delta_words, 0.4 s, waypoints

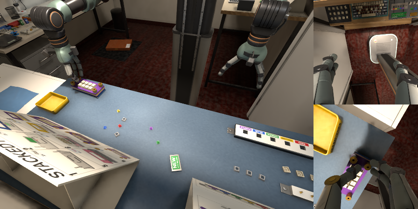R -363 418 552, 0 100 0, -12 0 99, 20, tips 0 -19 145, 12 18 147, -12 18 147. L 322 409 501, 0 100 1, -87 -1 49, 126, tips 0 75 145, 12 -74 147, -12 -74 147. Base. Camera 471, -2 75 67, 100 3 0

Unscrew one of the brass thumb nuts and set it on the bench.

R down 8 away 1 open 1t500499499i500500500m500500500 L right 0 B500500500
